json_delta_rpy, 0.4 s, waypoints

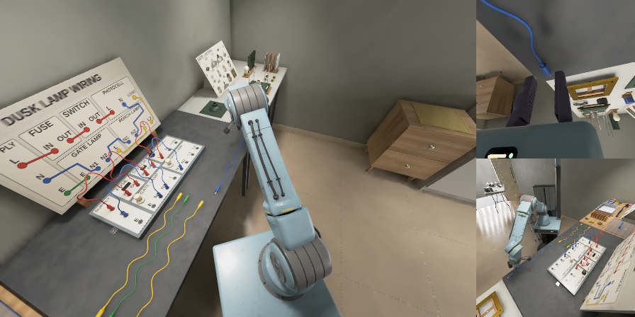R 728 -35 67, 21 -19 -96, 67 74 0, 27. Base. Camera 15 165 677, 63 -17 -76, -26 -97 0

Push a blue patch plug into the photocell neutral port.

{"arm": {"position": {"x": 17.9, "y": -35.9, "z": -15.9}, "rotation": {"roll": -6.9, "pitch": -7.9, "yaw": 5.4}}, "base": {"forward": -0.2, "left": -0.1, "turn_left": 0.0}}
